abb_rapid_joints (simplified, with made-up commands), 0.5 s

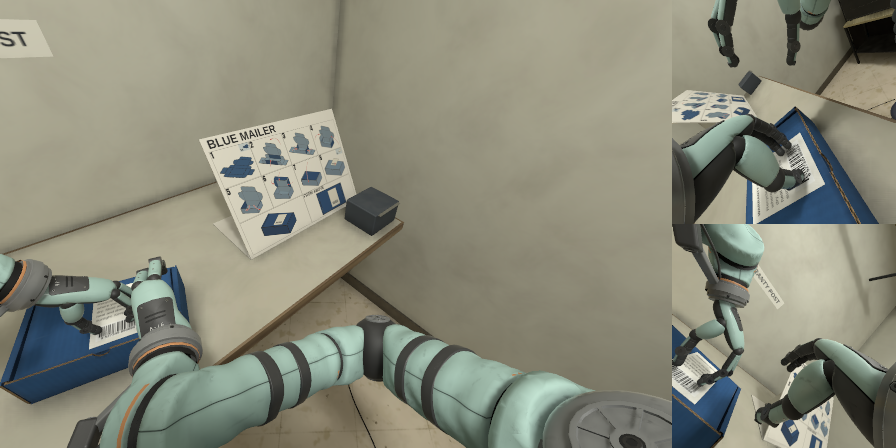R joints 57 12 -59 120 102 128 -163, 481 43 172, 71 1 -71, 71 0 71, 63, tips 13 1 105, 17 77 105, 3 77 105. L joints 62 49 -39 91 116 -87 -11, 539 134 89, 0 0 -100, -18 98 0, 31, tips 13 -18 104, 18 -61 105, 3 -61 105. Torso joints 208. Base. Head -28 30. Camera 163 -41 521, 67 -41 -62, -46 -88 8
T_ROB_R: MoveAbsJ [57.5,12.0,-58.9,119.8,101.8,128.1,-163.3], v10, fine, tool0;
T_ROB_R: g_MoveTo 63.2;
T_ROB_R: Set_thumb [12.5,1.4,104.7];
T_ROB_R: Set_index [17.5,77.4,105.3];
T_ROB_R: Set_middle [3.5,77.1,105.2];
T_ROB_L: MoveAbsJ [62.0,49.3,-39.0,91.1,116.0,-86.9,-10.6], v10, fine, tool0;
T_ROB_L: g_MoveTo 30.7;
T_ROB_L: Set_thumb [12.8,-17.8,104.3];
T_ROB_L: Set_index [18.2,-61.0,105.1];
T_ROB_L: Set_middle [3.2,-61.1,105.1];
Set_torso [208.1];
Set_base [0.0,0.0,0.0];
Set_head [-28.1,30.0];

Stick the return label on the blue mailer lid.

T_ROB_R: Set_thumb [12.6,1.5,104.7];
T_ROB_R: Set_index [17.4,77.6,105.3];
T_ROB_R: Set_middle [3.5,77.2,105.2];
T_ROB_L: MoveAbsJ [62.5,50.7,-38.5,91.2,117.8,-87.9,-10.7], v30, fine, tool0;
T_ROB_L: g_MoveTo 43.5;
T_ROB_L: Set_thumb [12.8,-8.8,104.2];
T_ROB_L: Set_index [18.1,-70.0,105.1];
T_ROB_L: Set_middle [3.2,-70.1,105.1];
